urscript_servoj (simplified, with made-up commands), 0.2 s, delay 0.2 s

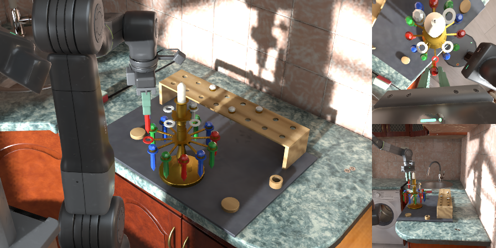R joints -18 12 97 0 70 79, 428 54 237, 1 0 -100, -87 -49 -1, 20. Torso joints 496. Base. Camera -538 -454 996, 74 30 -60, 38 -92 0
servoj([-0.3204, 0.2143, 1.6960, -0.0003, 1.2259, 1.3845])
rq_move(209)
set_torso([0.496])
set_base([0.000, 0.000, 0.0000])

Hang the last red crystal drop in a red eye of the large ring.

servoj([-0.3233, 0.2103, 1.7212, 0.0000, 1.2098, 1.3718])
rq_move(255)
set_base([0.000, 0.000, -0.0001])
